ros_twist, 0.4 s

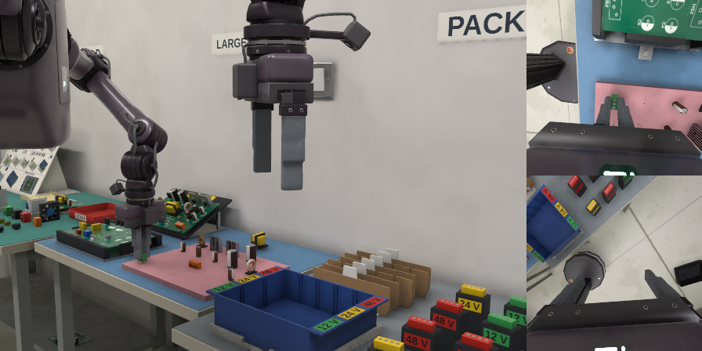R 389 -424 322, 0 0 -100, 0 -100 0, 110. L 260 291 25, 0 0 -100, 84 55 0, 12. Base. Camera 230 -999 409, 24 96 -16, 97 -24 0

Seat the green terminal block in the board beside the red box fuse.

right_twist: {linear: {x: 0.000, y: 0.000, z: 0.000}, angular: {x: 0.00, y: 0.00, z: 0.00}}
right_gripper: {position: 0.110}
left_twist: {linear: {x: -0.034, y: 0.048, z: 0.097}, angular: {x: 0.00, y: -0.01, z: -0.60}}
left_gripper: {position: 0.007}
cmd_vel: {linear: {x: 0.000, y: 0.000}, angular: {z: 0.000}}
